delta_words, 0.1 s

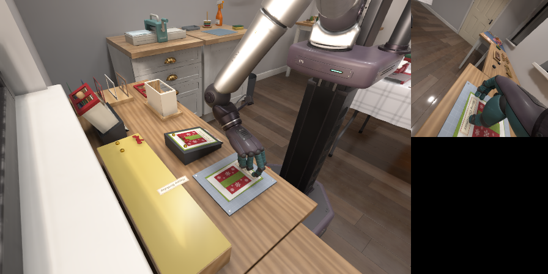R 136 453 446, 11 98 -14, 59 -18 -79, 40, tips 13 12 126, 23 67 125, 6 67 125, -10 40 66, -21 39 59. Base. Camera 486, 0 60 80, 100 0 0

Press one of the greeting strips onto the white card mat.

R right 21 down 4 near 28 tipaway 0 close 13t502514498i500500500m500500500r500500500l500500500 B500500500
